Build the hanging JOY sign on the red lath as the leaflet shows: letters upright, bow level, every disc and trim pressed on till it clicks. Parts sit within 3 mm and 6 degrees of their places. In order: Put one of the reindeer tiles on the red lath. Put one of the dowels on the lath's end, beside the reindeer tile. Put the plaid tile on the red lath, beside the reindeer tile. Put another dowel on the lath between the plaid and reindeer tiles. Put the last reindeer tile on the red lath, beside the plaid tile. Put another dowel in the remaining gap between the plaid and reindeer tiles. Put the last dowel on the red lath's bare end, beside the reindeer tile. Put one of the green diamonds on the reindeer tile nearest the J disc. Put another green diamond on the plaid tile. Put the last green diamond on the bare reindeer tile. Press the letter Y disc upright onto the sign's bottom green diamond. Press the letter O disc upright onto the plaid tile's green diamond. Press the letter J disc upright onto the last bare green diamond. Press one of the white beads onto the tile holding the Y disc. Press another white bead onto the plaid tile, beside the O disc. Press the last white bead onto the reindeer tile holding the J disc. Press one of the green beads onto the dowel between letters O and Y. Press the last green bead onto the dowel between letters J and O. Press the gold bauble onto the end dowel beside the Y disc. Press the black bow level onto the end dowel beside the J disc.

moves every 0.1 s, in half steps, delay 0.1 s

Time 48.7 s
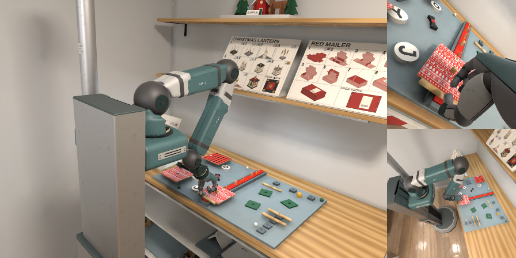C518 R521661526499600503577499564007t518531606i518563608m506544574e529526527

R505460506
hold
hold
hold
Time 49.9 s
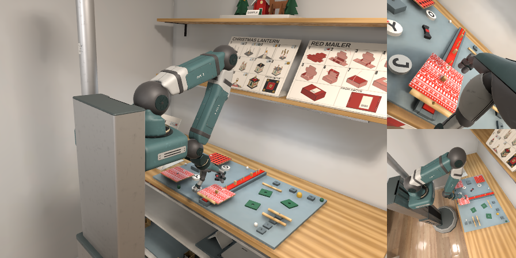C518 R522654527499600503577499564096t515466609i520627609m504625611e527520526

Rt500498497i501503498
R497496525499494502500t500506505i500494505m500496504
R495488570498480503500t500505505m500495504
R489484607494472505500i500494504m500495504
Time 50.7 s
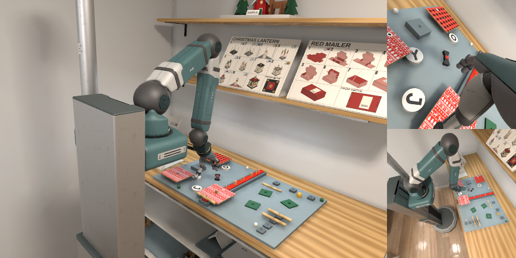C518 R519652557495600495557507582096t515471613i521620614m504621615e509509535

R483498622492478504500t500503502i500498501m500498501
R482500624493480503500t500499500i500500501m500500501
R483502622493482503500t500502501i500499501m500497501
R484504621493484503500t500511505i500493504m500495502
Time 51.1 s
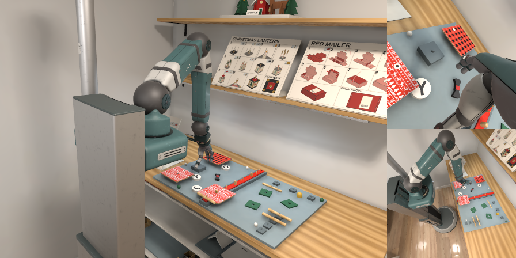C518 R516652582493599488544514589096t515473614i521620615m504621616e501511541

R484504621493486503500t500501500i501500500m500501500
R485510619493486503500m500502499
R485516619493488503500i500504498
R487516591496490502500
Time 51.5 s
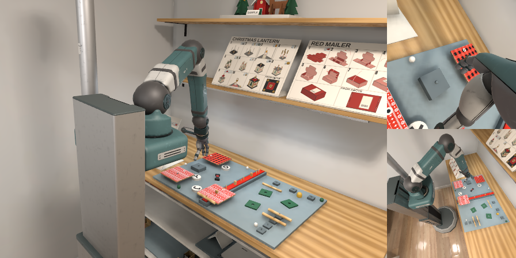C518 R513654606493598481535520592096t516474615i521620615m504620616e496520547

R492508546
hold
Rt500499500
R501500498
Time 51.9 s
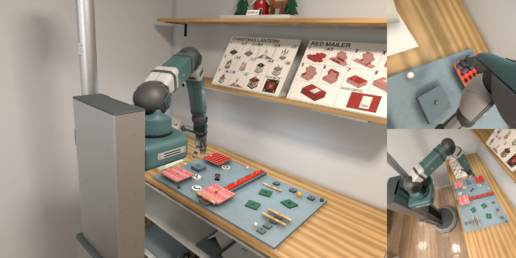C518 R512655612493598481533521592096t515474614i521620615m504621616e494523549

R502510501500500500500
R502528501
R502536501
R502534501
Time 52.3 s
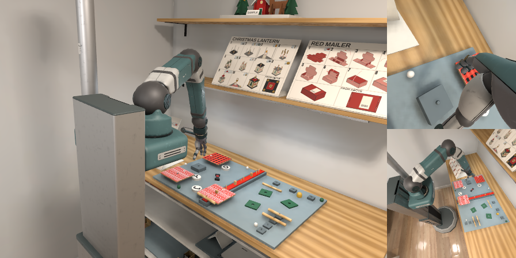C518 R513659612493598480533521592096t515473615i521620615m504621616e495527550

R502530501
R502530501
R502524504
R506512509
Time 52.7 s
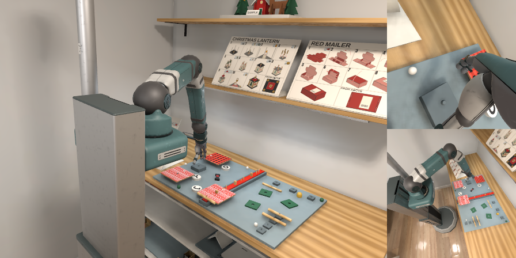C518 R513665613493598480533521592096t515473615i521620615m504621616e495533551

R506502516
R502498518
R497500522500498500500
R497500529
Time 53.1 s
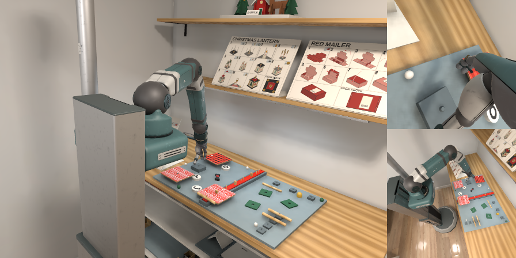C518 R513666617493598481532521592096t515473615i521620615m504620616e495535552

R499500536500498500500
R501500537
R505500535
R509498536
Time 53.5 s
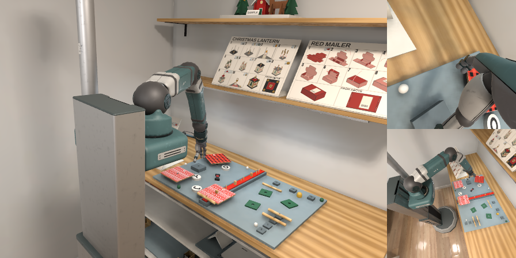C518 R514666624493598480531521593096t515473615i521620615m504620616e494540553

R512500535
R513500534
R514500529
R514498525
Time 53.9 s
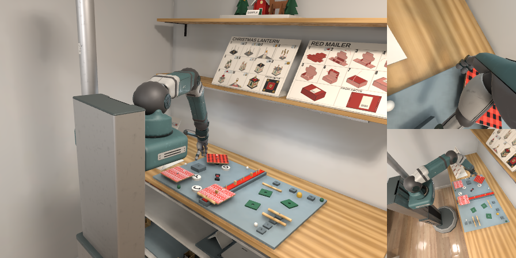C518 R516666631493598480531521593096t515473615i521620615m504621616e495546554

R515500518
R512500514
R511500512
R511498512502502501500
